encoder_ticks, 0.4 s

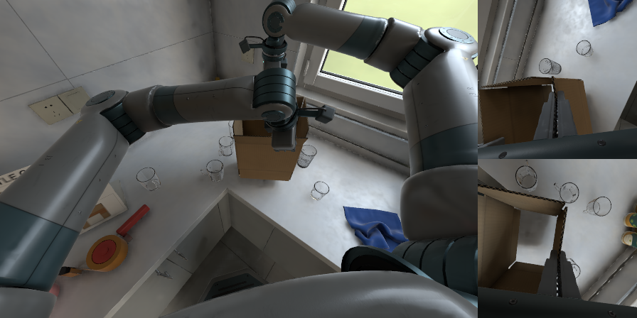R joints 100 42 -89 96 93 -94 -15, 657 -251 350, 11 -1 -99, 93 -34 11, 3. L joints 86 -6 -78 111 60 -84 -1, 460 -271 338, 31 -49 -82, -82 30 -49, 3. Torso joints 786. Base. Head -14 50. Camera 132 -21 706, 62 -15 -77, -24 -97 0
3191,2522,1035,3145,3104,978,1876,3,3021,1983,1159,3315,2733,1093,2040,3,786,0,0,2048,1890,2617

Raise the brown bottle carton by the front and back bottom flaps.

3158,2518,997,3145,3072,1018,1879,0,2989,1982,1117,3303,2699,1109,2033,0,782,0,0,2048,1890,2617
